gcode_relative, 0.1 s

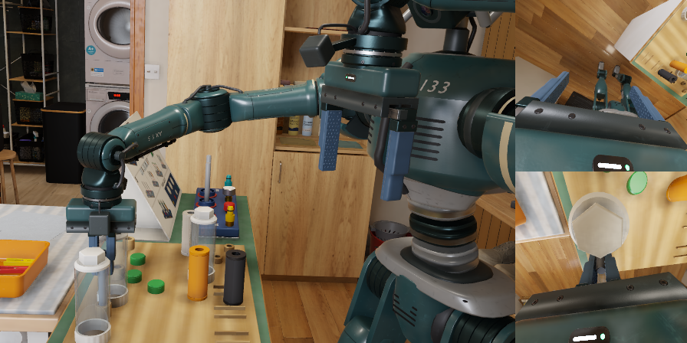R 578 -194 105, 0 0 -100, -96 28 0, 14. L 362 207 374, 0 0 -100, 0 -100 0, 110. Base. Camera 713 658 515, -43 -87 -25, -90 43 7

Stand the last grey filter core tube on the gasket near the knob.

T1 G91 G1 X0.0 Y0.1 Z6.0 A0.0 B0.0 C0.0 S7.8
